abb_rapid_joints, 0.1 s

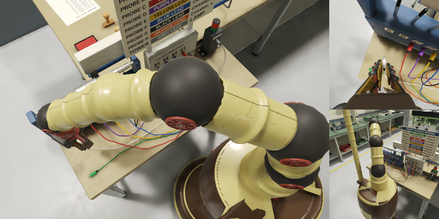R joints -44 26 31 77 -2 43 21, 504 454 144, 5 3 -100, 41 -91 0, 12. Torso joints 258. Camera 146 345 986, 32 -25 -92, -58 -81 2
MoveAbsJ [-44.2,25.7,30.5,77.4,-1.6,42.8,20.9], vmax, fine, tool0;
g_MoveTo 11.9;
Set_torso [258.0];

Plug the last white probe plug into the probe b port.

MoveAbsJ [-42.8,27.2,30.1,75.9,-2.2,43.5,29.4], vmax, fine, tool0;
g_MoveTo 0.2;
